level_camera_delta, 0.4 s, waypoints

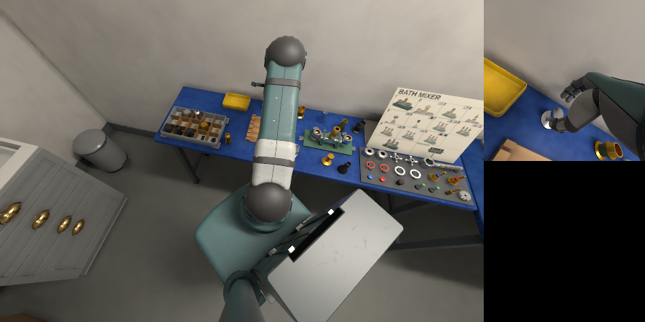R 132 754 802, -13 99 4, 31 0 95, 50, tips 15 14 124, 21 79 125, 4 79 125. Base. Head -38 62. Camera 856, 0 88 47, 100 0 0

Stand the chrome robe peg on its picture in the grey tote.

R506504501500500500500t500499500i500500500m500500500 B500500500 E499500
